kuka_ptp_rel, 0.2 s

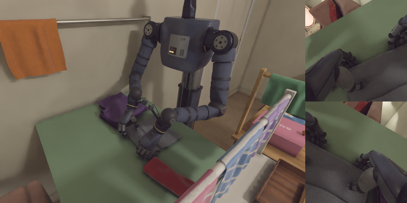R joints 15 16 -46 102 3 -73 64, 468 -29 822, -8 26 -96, 98 -15 -12, 50, tips 15 16 124, 21 79 125, 4 81 125, -13 82 121, -27 84 110. L joints 9 14 -21 99 20 -70 19, 496 108 822, -15 -22 -96, -98 15 12, 52, tips 15 -14 124, 21 -81 125, 4 -81 125, -13 -81 122, -27 -84 110. Torso joints 789. Base. Camera 905 490 1441, -65 -55 -53, -66 75 3

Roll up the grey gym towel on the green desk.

R: PTP_REL {A1 -0.11, A2 0.13, A3 0.06, A4 0.03, A5 0.05, A6 0.14, A7 -0.03}
R: GRIP(52.8)
R: SET_thumb({thumb_x 0.1, thumb_y -3.1, thumb_z 0.0})
R: SET_index({index_x 0.0, index_y 2.0, index_z 0.0})
L: GRIP(53.1)
